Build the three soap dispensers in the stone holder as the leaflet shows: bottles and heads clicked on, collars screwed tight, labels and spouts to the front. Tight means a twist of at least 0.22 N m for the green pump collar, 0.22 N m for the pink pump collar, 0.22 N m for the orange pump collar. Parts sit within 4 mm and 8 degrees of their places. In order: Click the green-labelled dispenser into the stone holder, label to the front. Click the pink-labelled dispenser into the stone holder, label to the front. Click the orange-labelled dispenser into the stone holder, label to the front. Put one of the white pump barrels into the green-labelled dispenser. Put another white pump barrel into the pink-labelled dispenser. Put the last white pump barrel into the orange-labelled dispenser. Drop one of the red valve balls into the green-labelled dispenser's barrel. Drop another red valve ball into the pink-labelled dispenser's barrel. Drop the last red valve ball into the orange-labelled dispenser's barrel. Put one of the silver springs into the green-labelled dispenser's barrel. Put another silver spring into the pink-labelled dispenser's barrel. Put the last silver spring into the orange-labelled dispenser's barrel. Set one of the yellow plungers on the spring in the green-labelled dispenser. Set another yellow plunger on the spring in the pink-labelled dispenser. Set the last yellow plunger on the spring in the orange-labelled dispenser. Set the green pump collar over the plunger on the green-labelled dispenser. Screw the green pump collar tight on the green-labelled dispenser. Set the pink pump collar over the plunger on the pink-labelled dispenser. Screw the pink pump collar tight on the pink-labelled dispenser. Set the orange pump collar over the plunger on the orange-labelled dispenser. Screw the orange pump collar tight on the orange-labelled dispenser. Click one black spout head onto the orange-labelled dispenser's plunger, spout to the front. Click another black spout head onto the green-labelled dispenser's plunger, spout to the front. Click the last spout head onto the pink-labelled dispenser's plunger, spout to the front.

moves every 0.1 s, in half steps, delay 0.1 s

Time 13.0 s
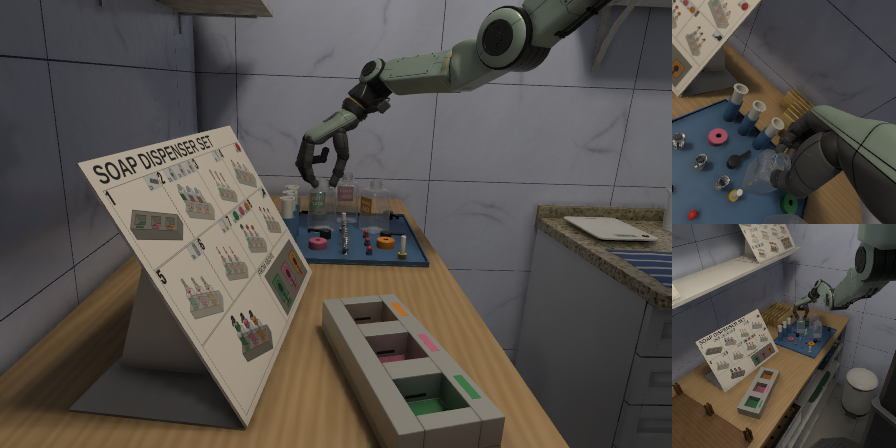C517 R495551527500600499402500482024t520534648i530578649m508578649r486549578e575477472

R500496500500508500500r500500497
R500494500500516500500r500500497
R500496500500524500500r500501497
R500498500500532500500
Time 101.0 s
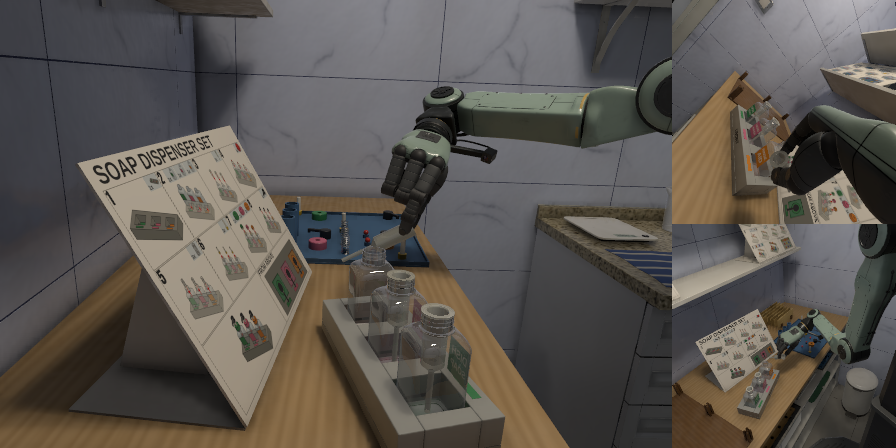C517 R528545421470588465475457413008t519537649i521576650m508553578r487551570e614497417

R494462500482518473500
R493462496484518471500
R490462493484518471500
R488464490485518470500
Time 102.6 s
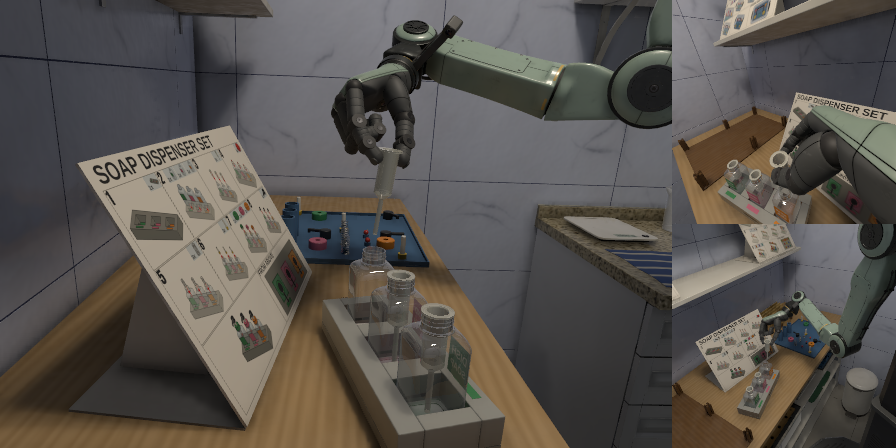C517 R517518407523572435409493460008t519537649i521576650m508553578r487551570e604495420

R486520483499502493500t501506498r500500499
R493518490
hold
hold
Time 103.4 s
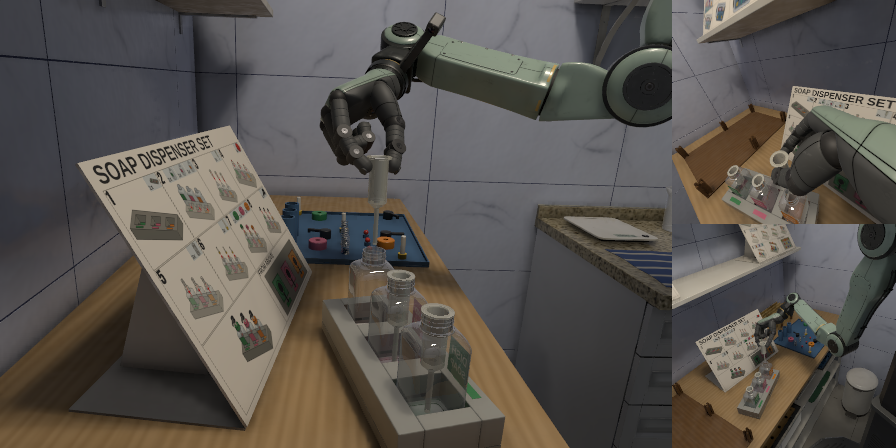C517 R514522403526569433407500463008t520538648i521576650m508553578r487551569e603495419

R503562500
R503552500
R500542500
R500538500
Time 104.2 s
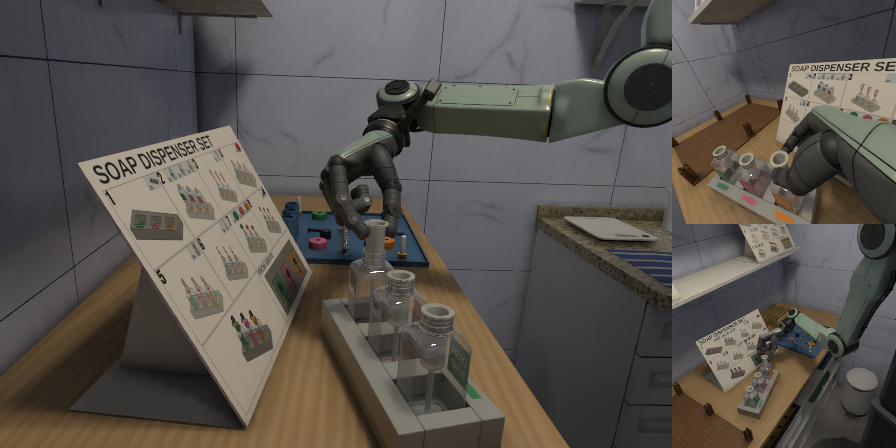C517 R514542403526569433407499463008t520538648i521576650m508553578r487551569e603495419

R500506500
hold
hold
R500500500t501504499i500495499
R500502500t500501500i500498500
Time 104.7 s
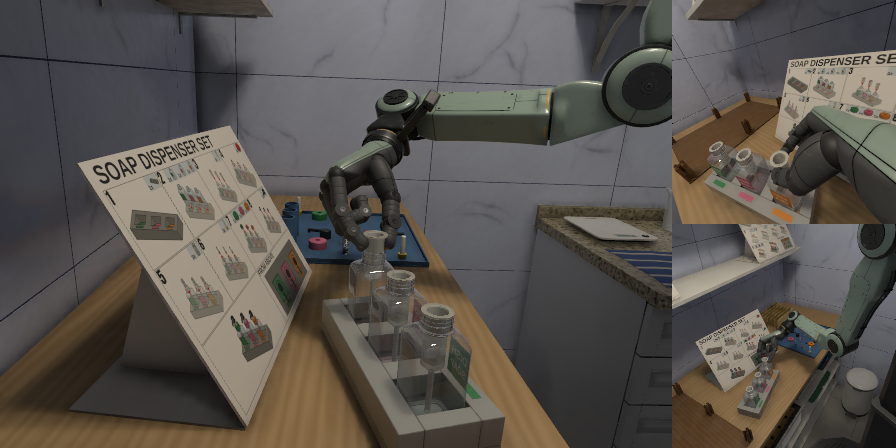C517 R514545403525570433407499463008t520538648i521576650m508553578r487551569e603495419

Rt500499500i500501500
R500502500
R500502500t500499500i500501500
R500502500t500499500i500501500
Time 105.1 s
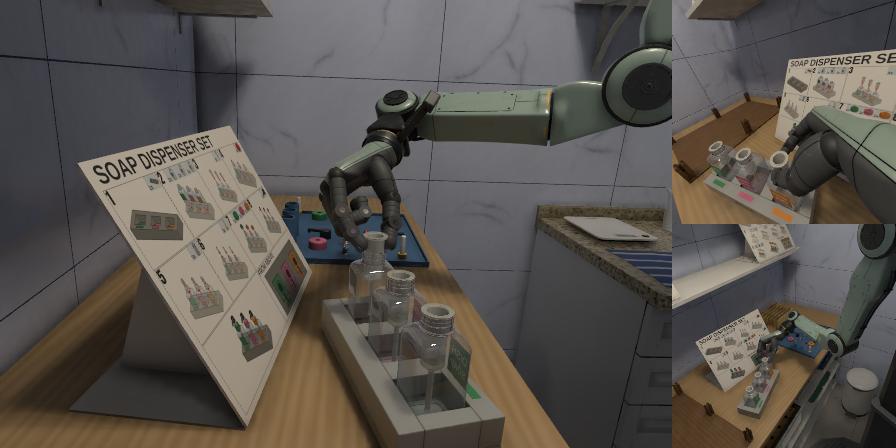C517 R514546403525570433407499463010t519536648i521577650m508553578r487551569e603495419

R500502500t500497500i500503500
R500504500t500493500i499507500m500500502r500499503
Rt500489500i499510500m500498505r500499506
R500502500t500488500i499511500m500499508r500498508
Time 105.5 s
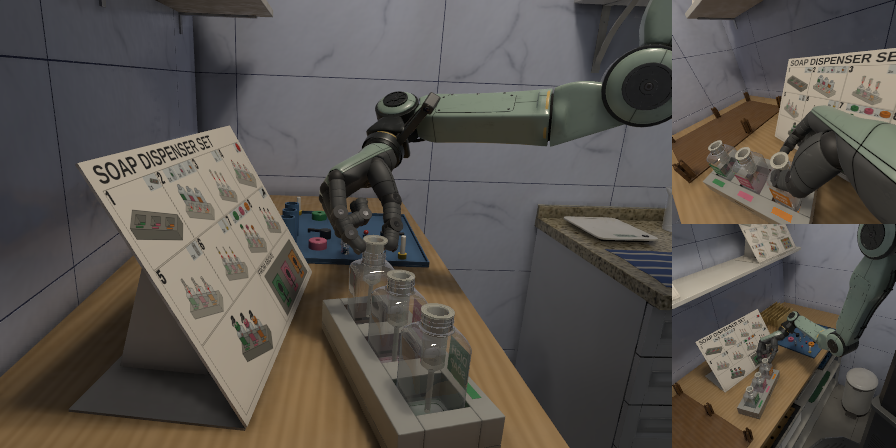C517 R514546403525570433407499463015t519533648i521581650m508553579r487551570e602494419

Rm500500507
Rm500501506r500499504
hold
Rr500500502
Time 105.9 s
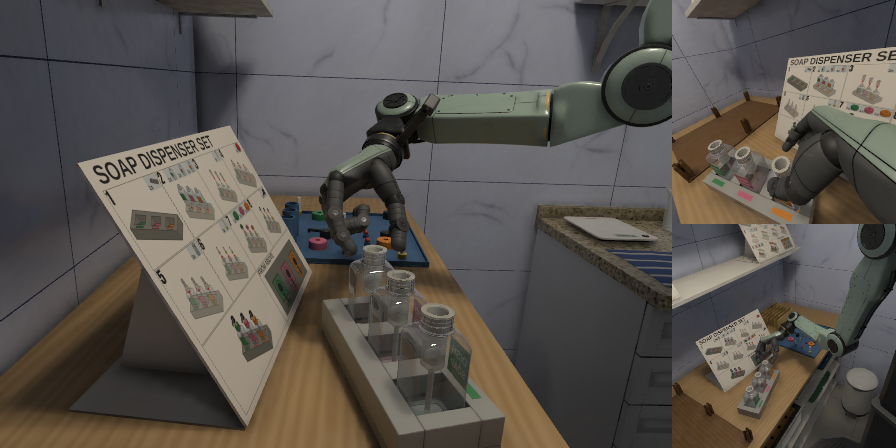C517 R514547403525570433407499463031t519521648i520592650m508552588r487549578e602494419

hold
R500490500
R500476500
R500470500
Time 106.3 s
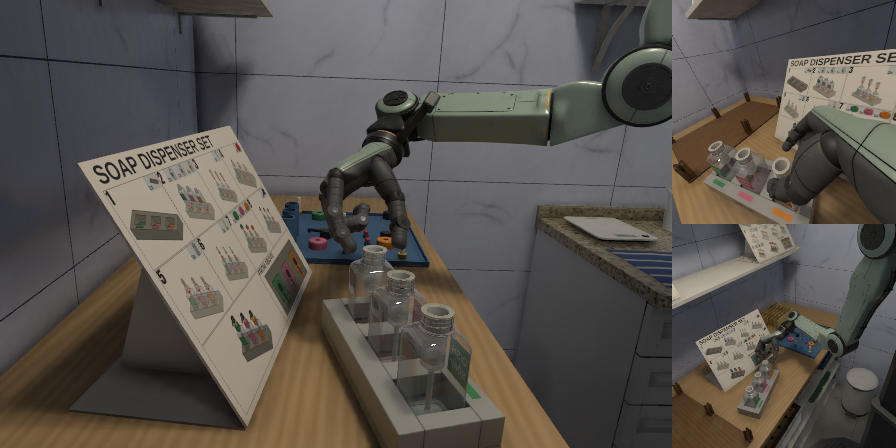C517 R514545403525570433407499463032t519521648i520592650m508553589r487549580e602495419

R500472500
R503482500
hold
R500500500
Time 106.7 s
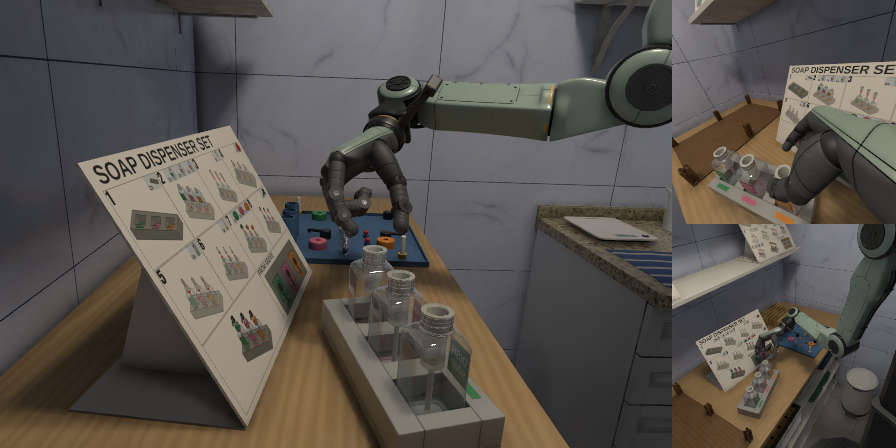C517 R514540403525570433407499463032t519521648i520592650m508553589r487549580e603495419

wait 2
Rt500498501i500502501
Rt500491502i499511502
Rt500479502i499522501
Rt500473499i500527498
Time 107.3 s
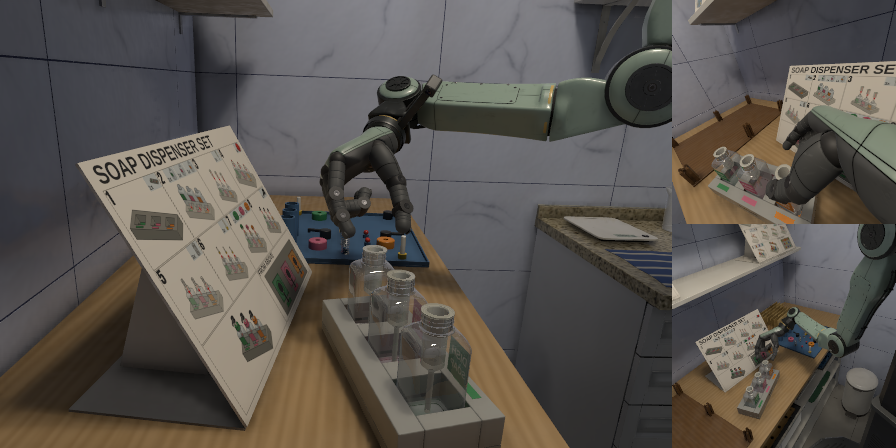C517 R514540403525570433407499463042t519515650i519600652m508553589r487549580e603495419

Rt500477497i501521496
hold
hold
hold
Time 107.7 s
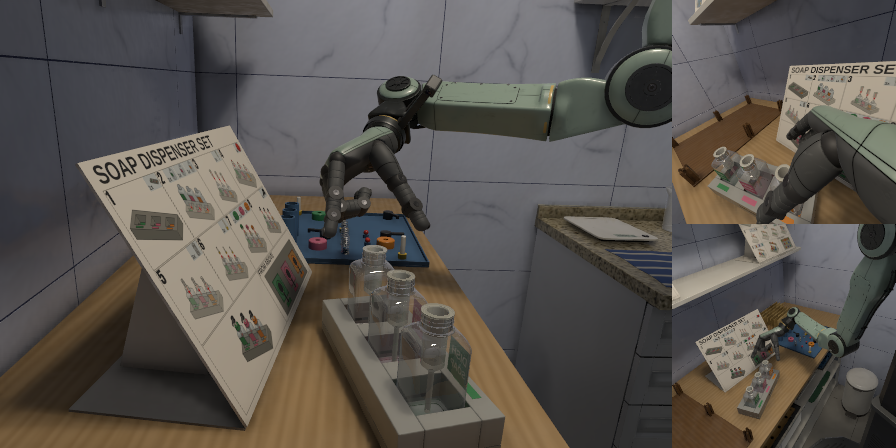C517 R514540403525570433407499463080t519488648i520621650m508553589r487549580e603495419

Ri500504499
hold
R500500506501502499500t501506501i500498500
R501504524509506497500t501509501i500492501
R504508545514512495500t500511501i500489501
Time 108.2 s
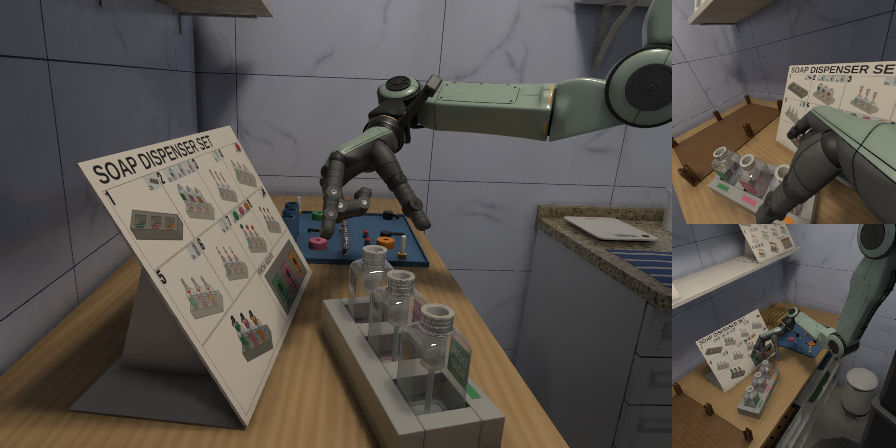C517 R514540403525570433407499464080t519489648i520623649m508553589r487549580e603495419

R507514560520516492500t500511500i500490500
R508518567524518491500t500511500i500490500
R507520571526520492500t500511500i500490500
R508520572524520494500t500509496i500490494
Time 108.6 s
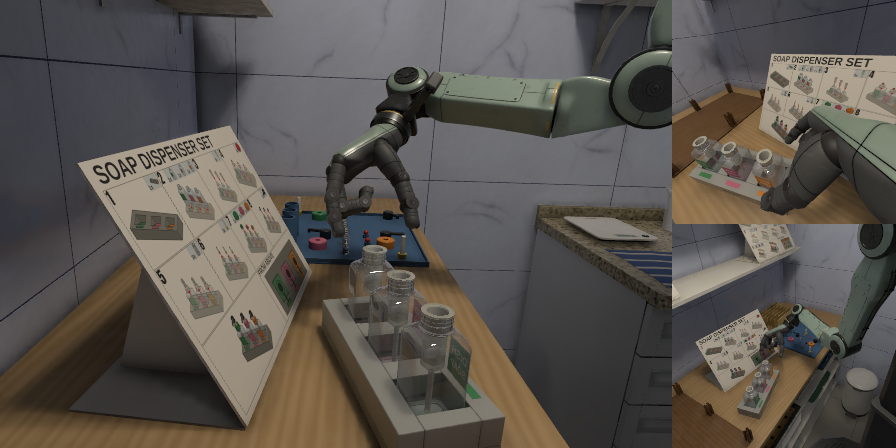C517 R515543416522577441403509475058t520504649i520609650m508553589r487549580e606495419

R508522572524520494500t500510489i500490488
R508522572524522494500t501510484i501491484
R507520571524522494500i502491487
R507520571526522495500t502506490i502491492
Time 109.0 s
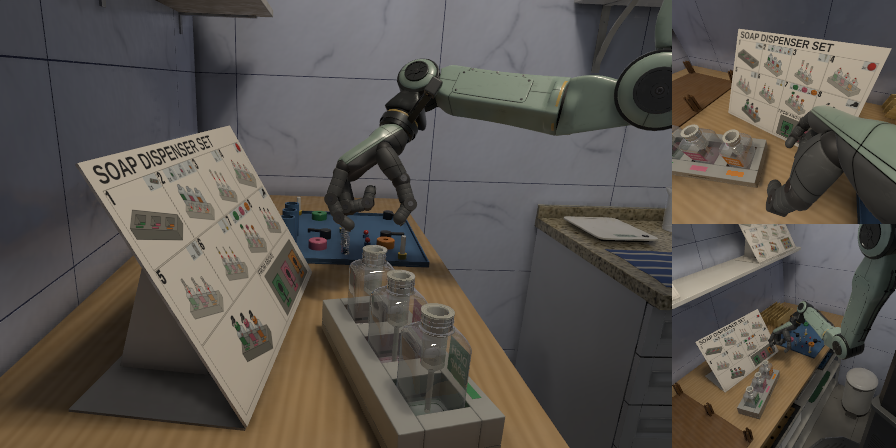C517 R517548432517586452402516493036t520518638i520594638m508553589r487549580e608496419

R507522571524522496500t502507495i502490497
R508522572523522498500t501510497i501494499
R508522572524524499500t500509499i501495500
R507522571524524499500i500496500
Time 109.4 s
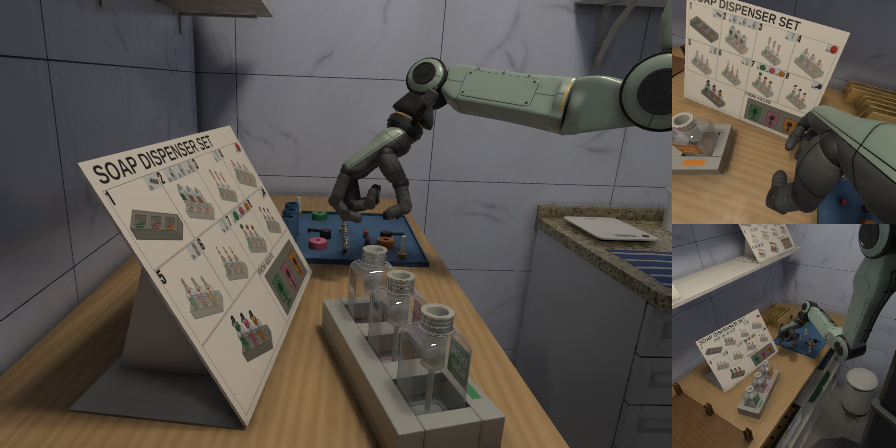C517 R518553449513593464403518513021t522527629i523582630m508553589r487549580e610496419

R508522570524524499500t500501500
R508522570523524501500t501500500
R508522572523524501500t500501500
R508522572523526503500t500500499i500499500
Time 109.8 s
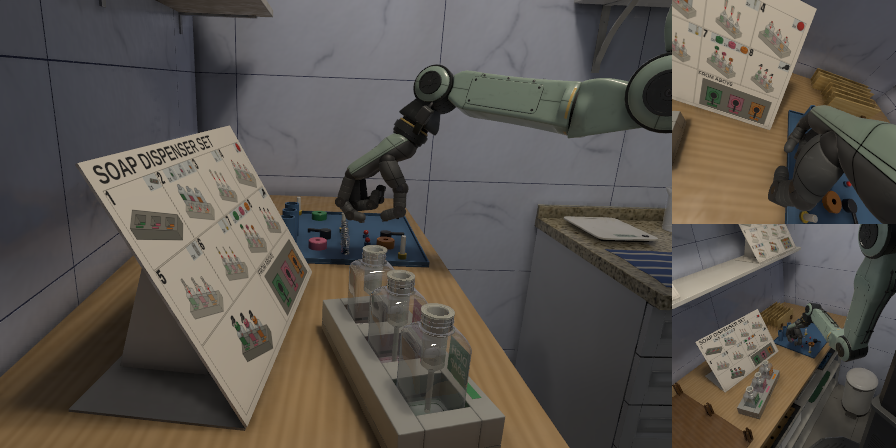C517 R519558465508597478407515534014t522532629i523578630m508553589r487549580e612496418

R507522571523526503500t499500500i500500501
R507528568521526505500i500499500
R504540560520524506500t500503500i500498499m500500499r500500498
R504550545518520505500t500502500i500500499m499500500r500499500
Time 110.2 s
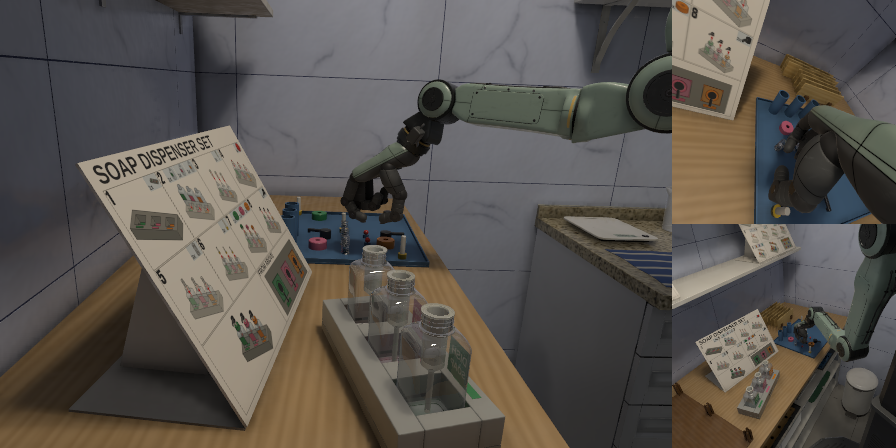C517 R521564481502600492415506553014t522533629i523578631m508553589r487549580e613496419

R501550524i500501500
R500540508504504502500m500500501r500500501
R500522500
hold
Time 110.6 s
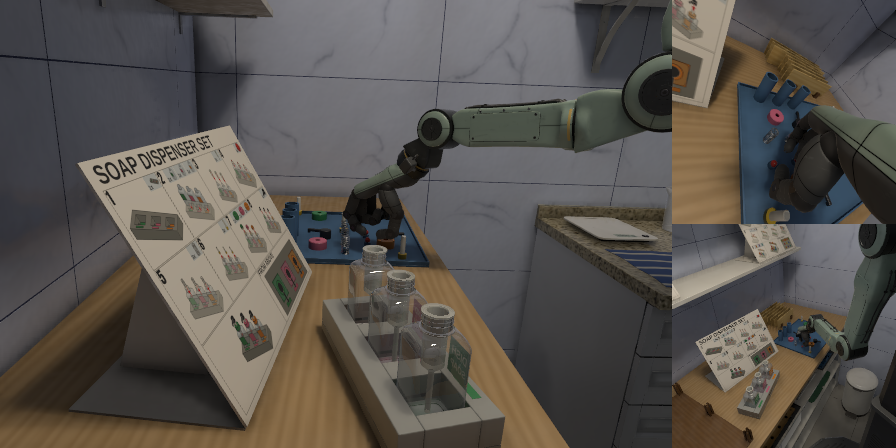C517 R521574488500600500421500561012t522535629i523578630m508553589r487548580e612496419

hold
R500500500
R499504501
R496516501
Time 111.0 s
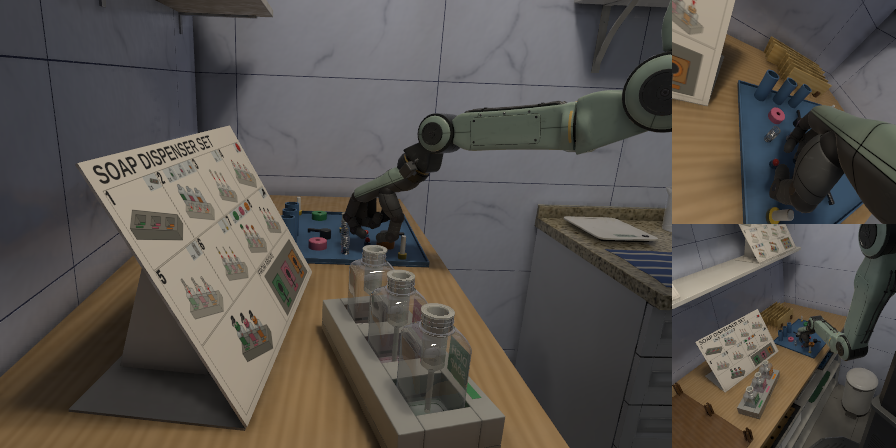C517 R521574488500600500421500561012t522535629i523578630m508553590r487548580e612496419

R494528500t500502500i500498500
R496528498t500505500i500495500
R499520499
R500510500i500495500
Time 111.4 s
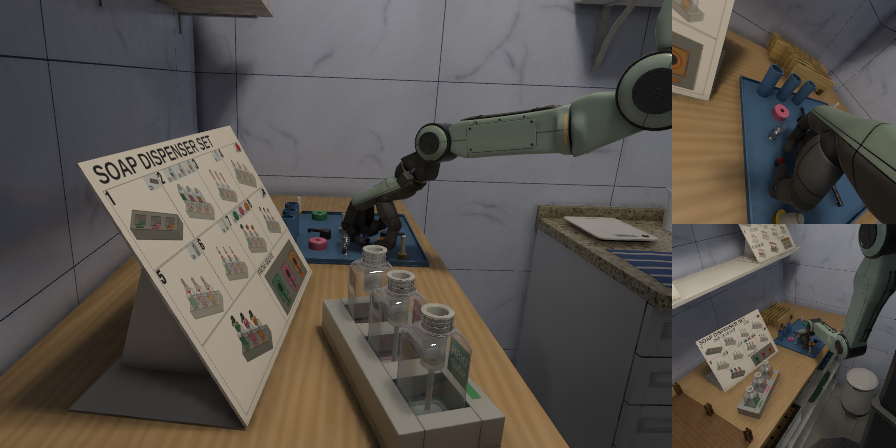C517 R520579488500600500421500561009t522537629i523576630m508553590r487548580e610496421

Ri500495500
Rt500501500i500495500
Rt500502500i500495500
Rt500503500i500495500
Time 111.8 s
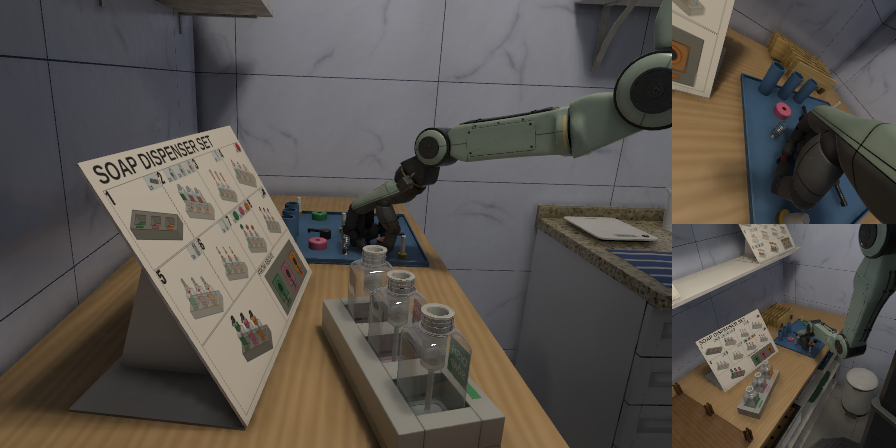C517 R520581488500600500421500561002t522540629i524570631m508553590r487548580e610496421

Rt500499500i500498500
Rt500501499i500499499m500500499r500500499
Rt501503498i501498498m500499496r500500496
R500492500t501505498i501497498
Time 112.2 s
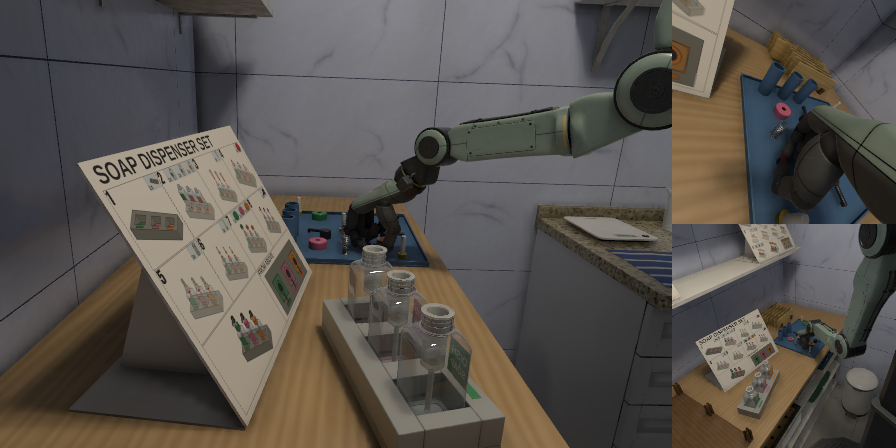C517 R520580488500600500421499561001t522540629i524568631m508553589r487548580e610496421

R500468500t501504499m500500496r500500496
R500444489500498500500m500500496r500500497
R501430463500492500500m500500496r500500497
R503432436500488500500m500500497r500501497
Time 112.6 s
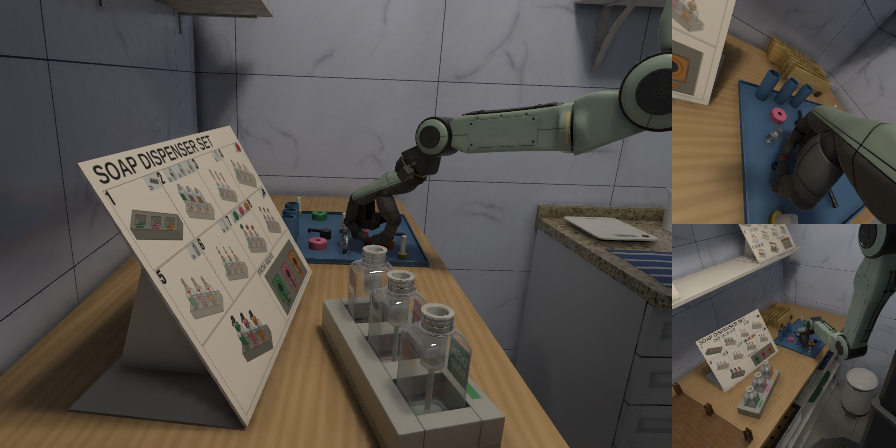C517 R520574487499600500420499561000t522541628i525568630m508552584r487548575e612496419

R504448414500484500500
R504466400499484499500m500501498r500501498
R503474395499484499500
R502476394499482499500
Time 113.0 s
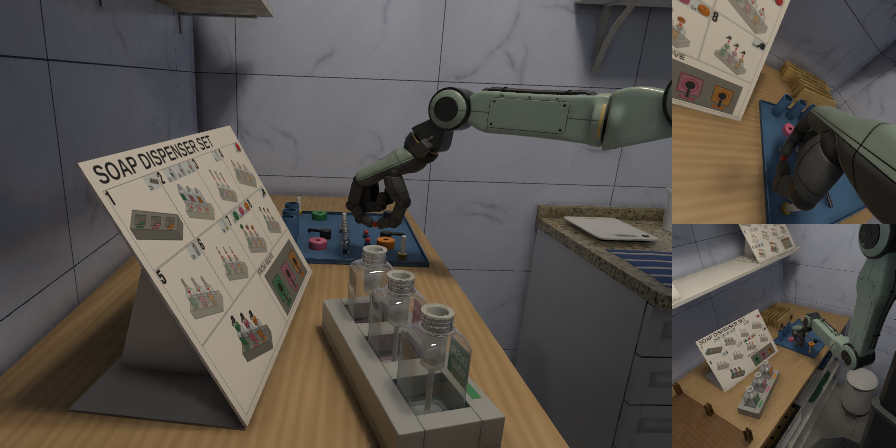C517 R521562470500600501415499552000t522541629i525568630m508552581r487550571e621497411

R503476393497482500500
R503474393497484500500
R504474394497484500500
R504474394497482500500
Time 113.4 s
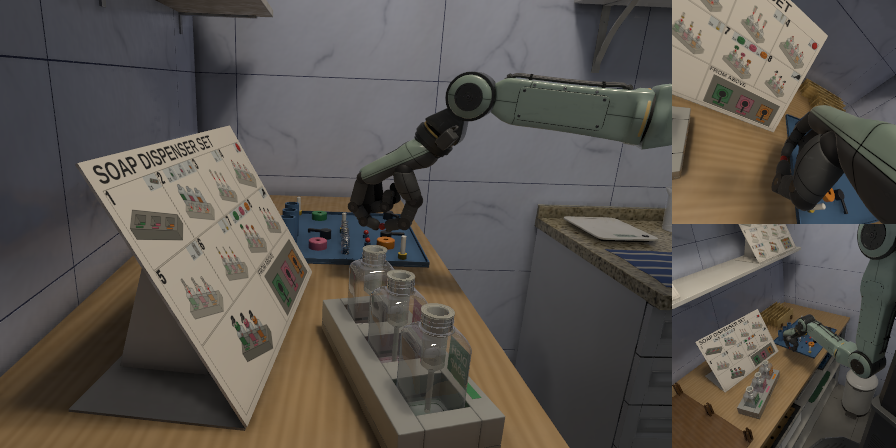C517 R522556447500600501409500541000t522541629i525568630m508553580r487550571e631497406

R504476394497482500500
R502474394497484500500
R503474393497484500500
R503474393499482501500
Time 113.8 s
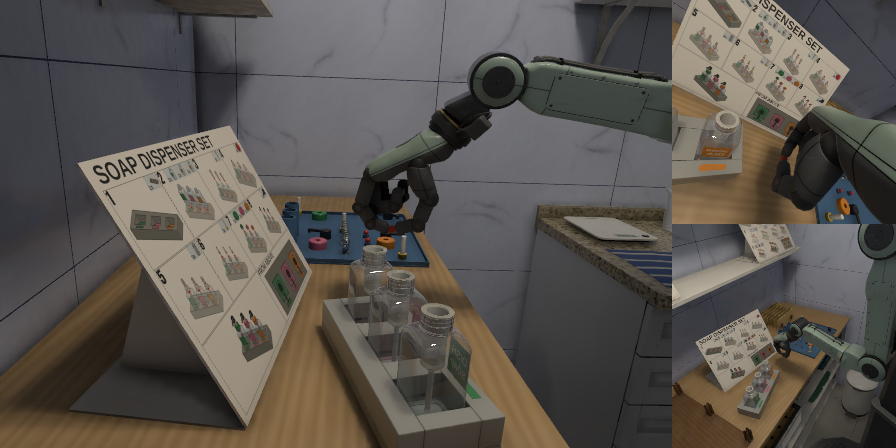C517 R523550424500600501405500530000t522541629i525568630m508553580r487550571e638496407

R504476394499482499500
R504476394499484499500
R503474393497484500500
R503474393497482500500
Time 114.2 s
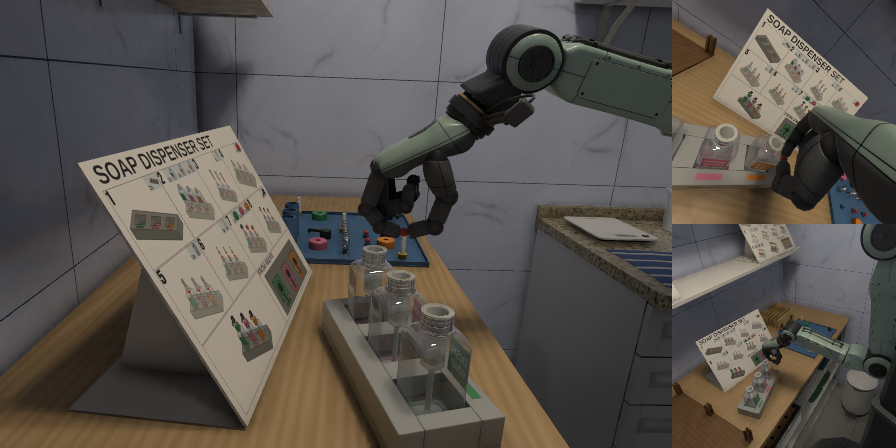C517 R524545402500600502402499518000t522541629i525568630m508553580r487550571e639496412

R504474394497482500500
R503474393499482499500
R503476393499484499500
R501488397496484498500
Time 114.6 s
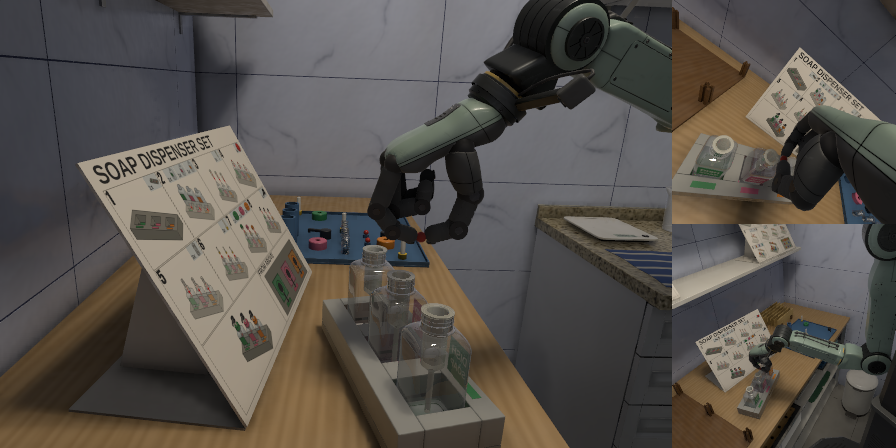C517 R525539379499600501400499506000t522541629i525568630m508553580r487550571e634497414

R502520412496486498500
R503546434499488499500
R502554465
R500544489
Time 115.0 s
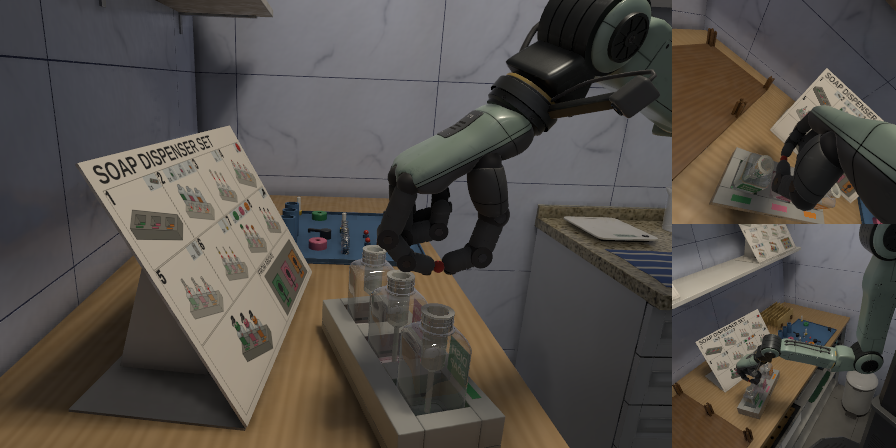C517 R525542360500600501400500496000t522541629i525568630m508553580r487550571e627497412

R501526499
hold
hold
hold
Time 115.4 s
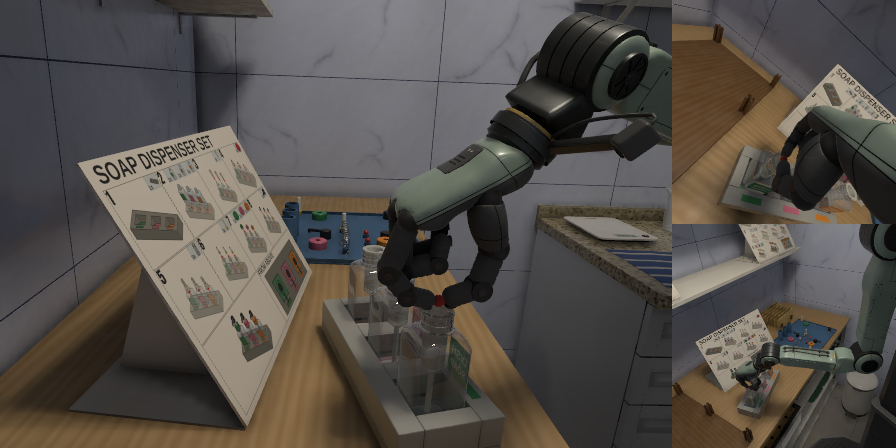C517 R525548359500600500400500495000t522541629i525568630m508553580r487550571e627497412

Rt500502499i500498499
R499502501t500501500i500499500
Rt500499500i500501500
R500502500
Rt500499500i500501500
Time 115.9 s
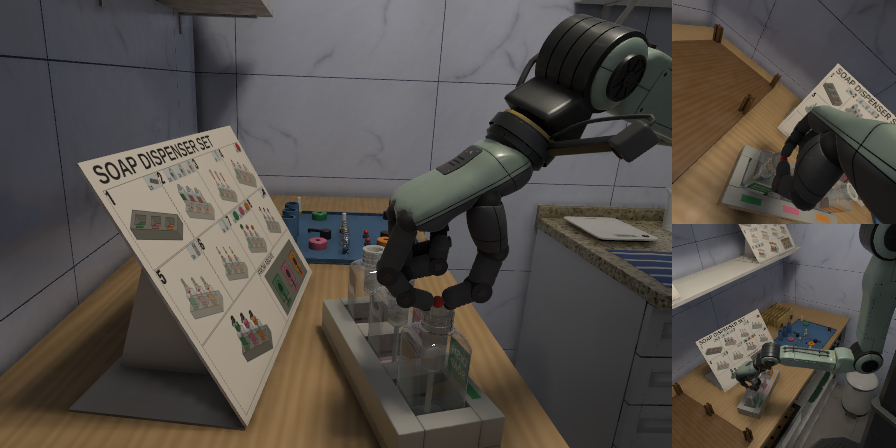C517 R525548359500600500400500495001t522541629i525568631m508553580r487550571e627497412

R500502500t500499500i500501500
R500502500t500496500i499504500
Rt500496500
Rt500498500i499505500m500499504r500499503
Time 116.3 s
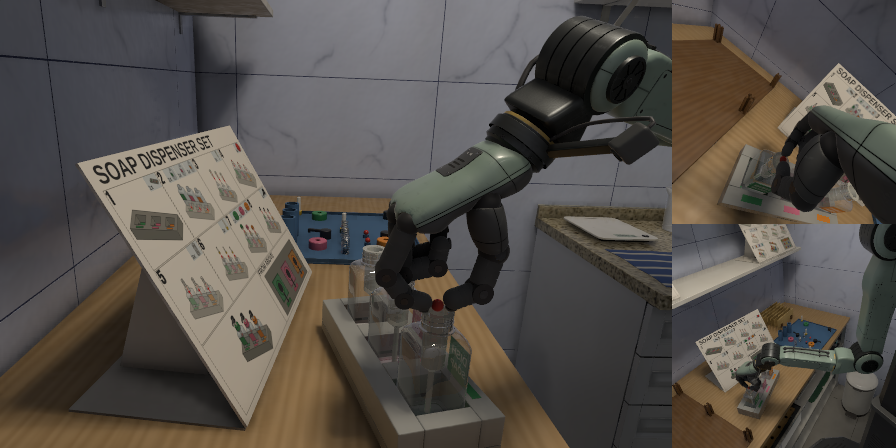C517 R525549359500600500400500495004t522539629i525570631m508553580r487550571e627497412

Rm500499506r500499506
Rt500501500m500500507r500499507
Rm500500505
R500498500m500500503r500500503
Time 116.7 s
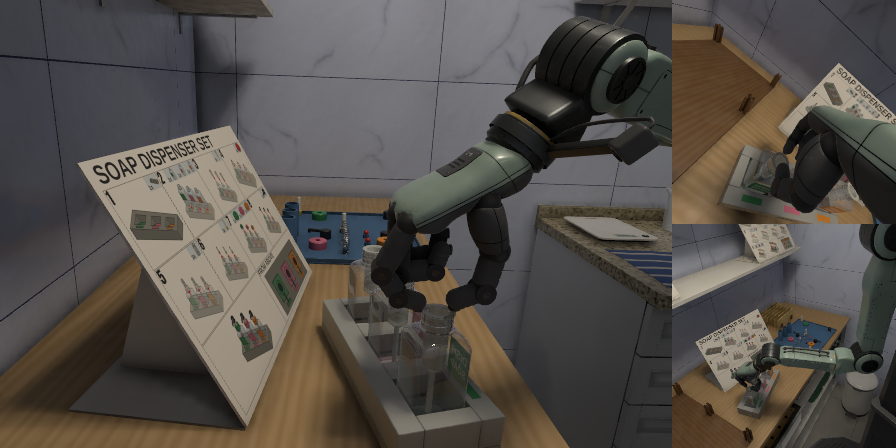C517 R525549359500600500400500495008t522537629i524575631m508552586r487548576e627497412

R500478500m500500502
R500454503t500499500i500501500
R499446525500508500500t500497500i500503500
R498452557500518500500
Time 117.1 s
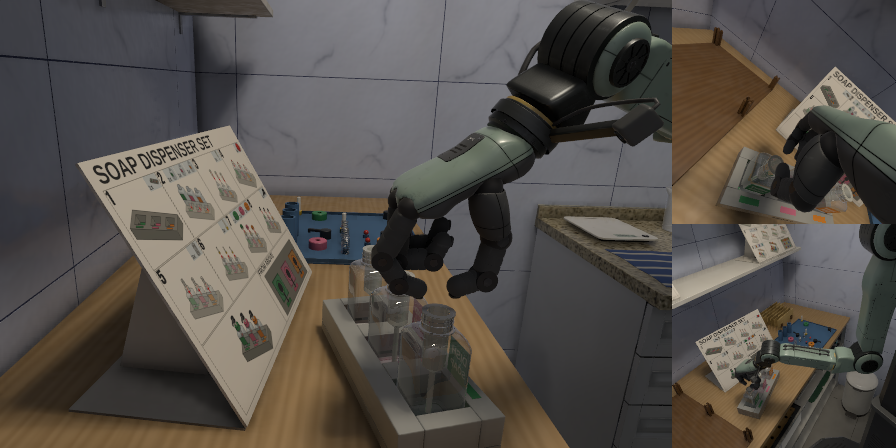C517 R525544359500600500400500495007t522537629i524576631m508552589r487548579e627497412

R499478581500522500500
R497506596500524500500
R499522603501526499500
R499524603501528499500
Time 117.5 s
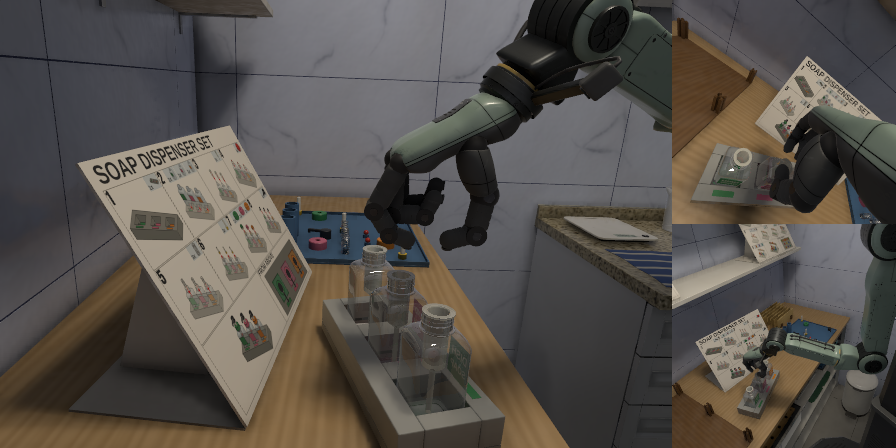C517 R525538375499600499401500510011t522535629i524578631m508552589r487548579e632497413

R499524603503528500500
R497526605503526500500
R497526605501526501500
R497524605501528501500
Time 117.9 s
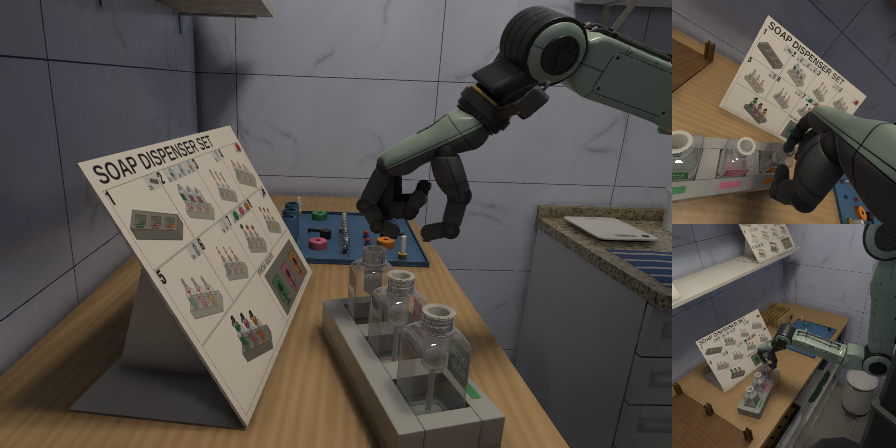C517 R524544398500600499405500530012t522535629i524578631m508552589r487548579e638496413

R499524603503528500500
R499526603503526500500
R496526603503526500500
R497524605503526500500
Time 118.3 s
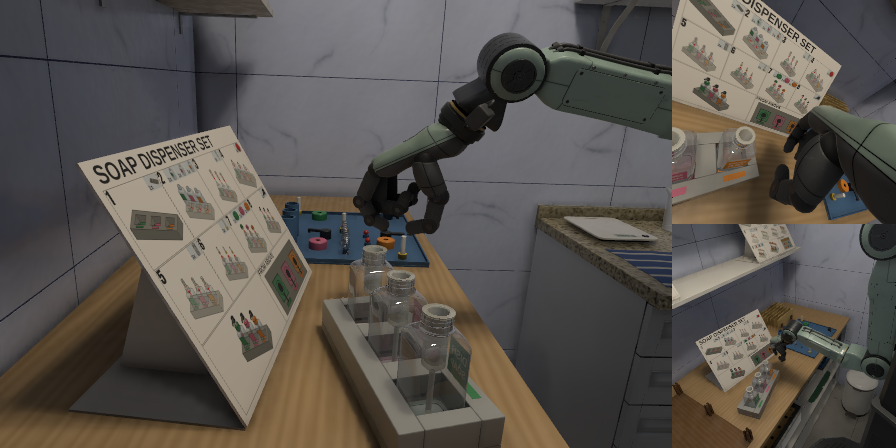C517 R524549420500600499412500548012t522535629i524578631m508552589r487548579e638496409

R497524605503526500500
R497524605503528500500
R497524605503528500500
R497524605503526500500
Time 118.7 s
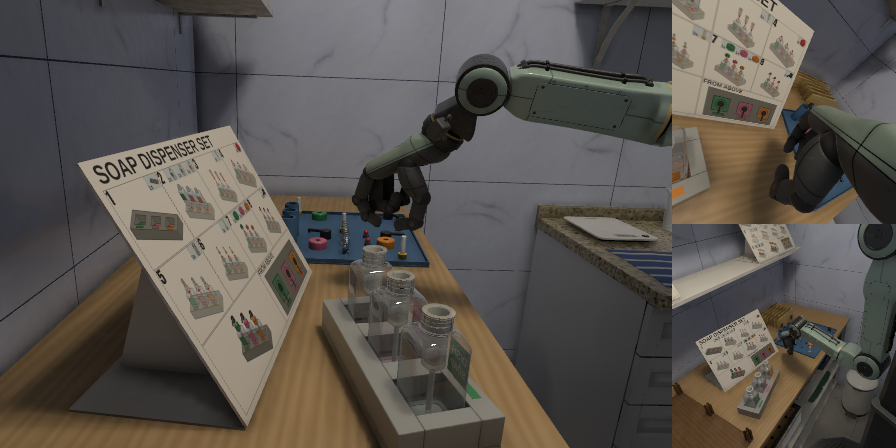C517 R523554443500600499424501565012t522535629i524578631m508552589r487548579e633497407

R496524603503526500500
R497524605503528500500
R497524605503528500500
R497524605503526500500
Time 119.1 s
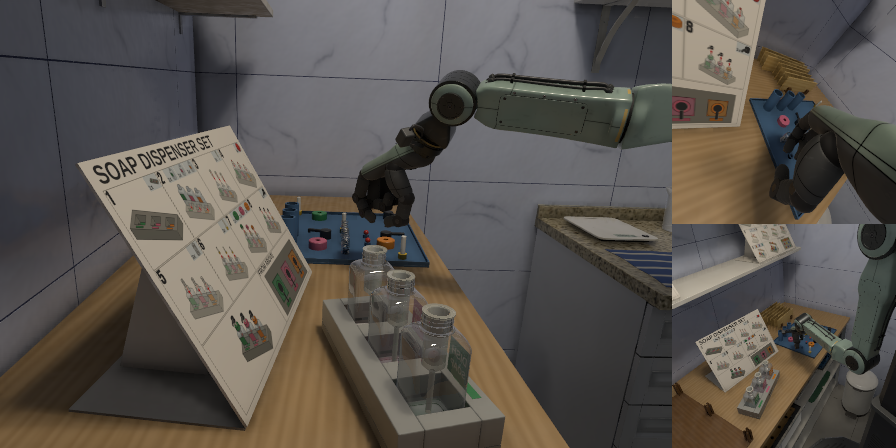C517 R523559466500600499438501579012t522535629i524578631m508552589r487548579e623497410

R497524605503526500500
R497524605503526500500
R497530596503526500500
R496536586503524500500
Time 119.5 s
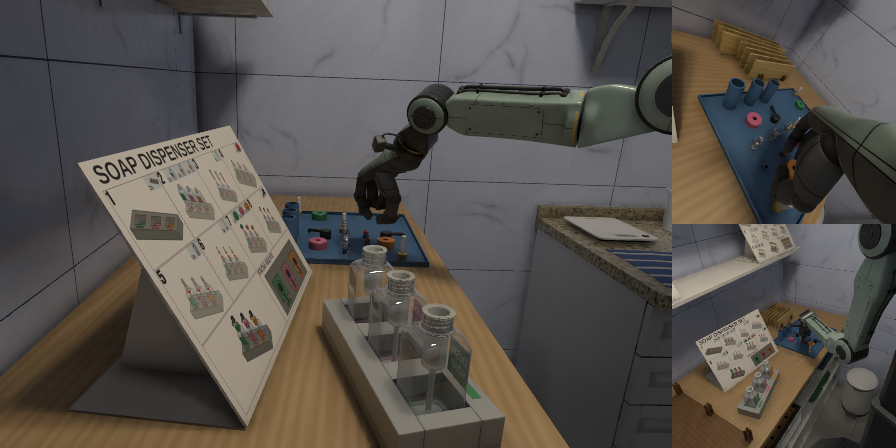C517 R522564488500600500455500589012t522535629i524578631m508552589r487549579e611496417

R497542558501516499500
R499542525501508499500
R500530506
R500512500501500501500
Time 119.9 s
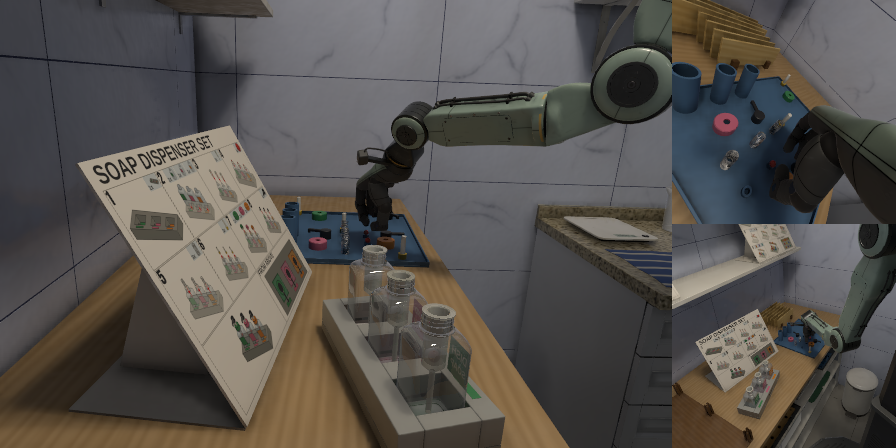C517 R522573501501600499466501594012t522535629i524578631m508552589r487549579e603494425

hold
hold
R497514500
R496528501t500502500i500498500
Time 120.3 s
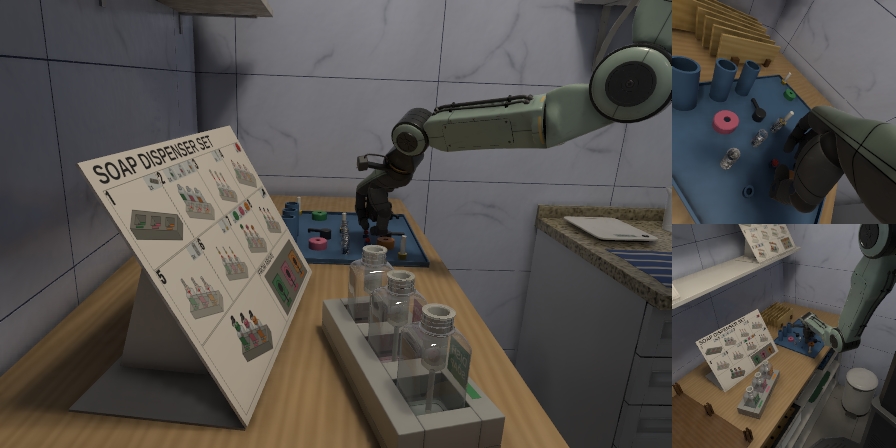C517 R522574502500600500466500594012t522535629i524578631m508552589r487549579e603494425

R496528501t500505500i500495500
R497522500i500495500
Ri500495500
R501504499i501495500
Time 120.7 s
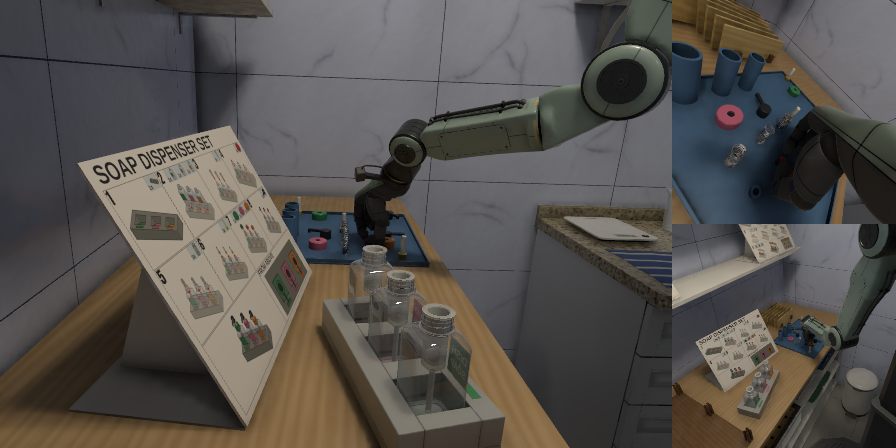C517 R521580502500600500466500594006t522538629i524574631m508552589r487549579e600493427

Rt500501500i501495500
Rt500502500i501495500
Rt500503500i500495500
Rt500500499i500499499
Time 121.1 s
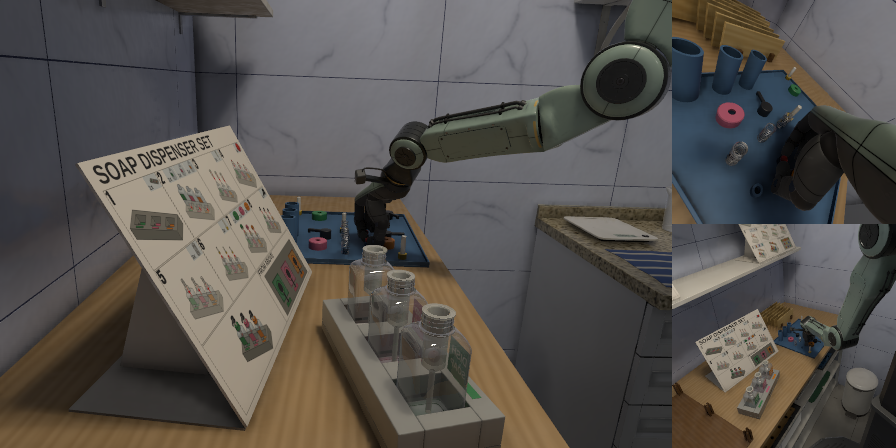C517 R521581502500600500466500594001t522540629i525569631m508552589r487549579e600493427

Rt500502499i500498498m500500498r500500499
Rt501502498m500500496r500500496
R500496500t501504499i501497499
R499472499m500500496r500500496
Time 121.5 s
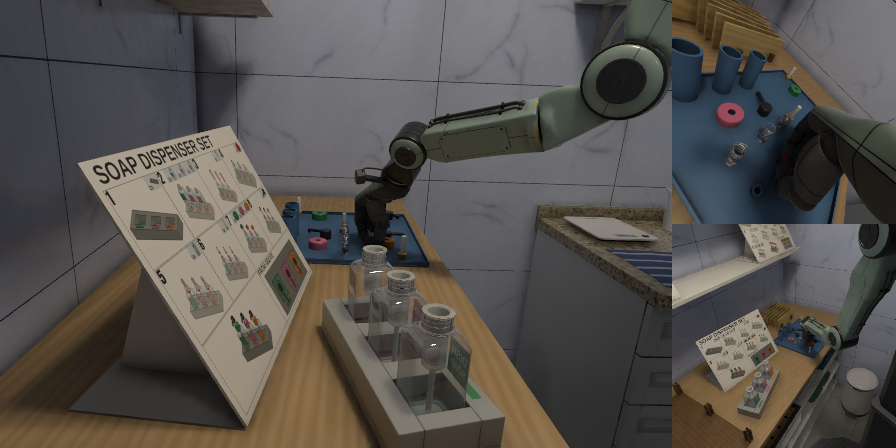C517 R521581502500600500466500594001t522540628i524568631m508552587r487549578e600493427

R499448490500496500500t500503499m500500496r500500497
R500442462500486500500i500497498m500500496r500501497
R499446429500476500500
R500458407500472500500
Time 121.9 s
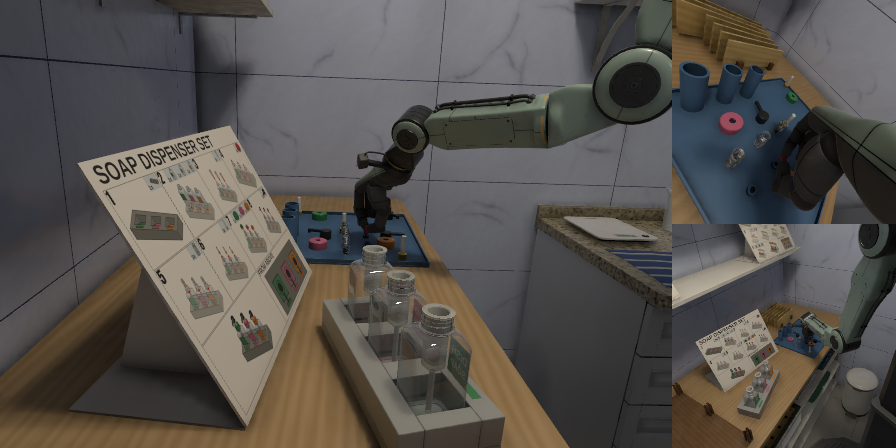C517 R521572498500600500462500593000t522541629i525568631m508552582r487549573e605495423

R499468400500470500500
R499474397499470499500m500501499r500501499
R497474395499470499500
R497476395497468500500
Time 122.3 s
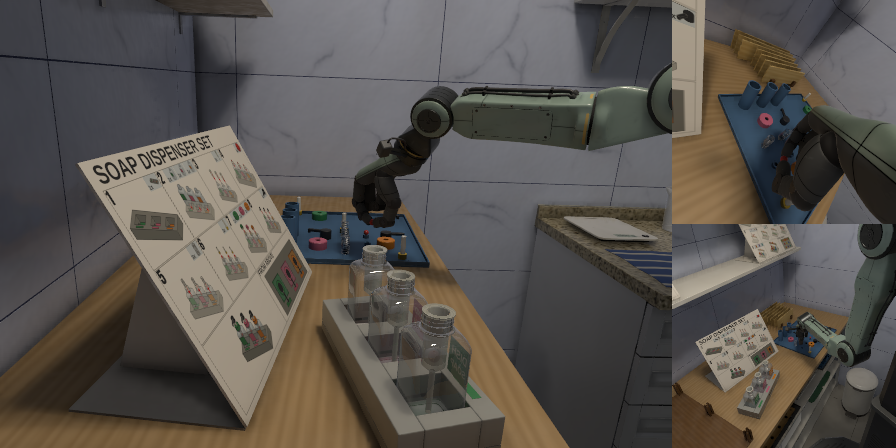C517 R521563477500600501443499582000t522541628i525567630m508553581r487550572e617497413

R497474395497468500500
R499474397497470500500
R499474394497470500500
R499474394497470500500
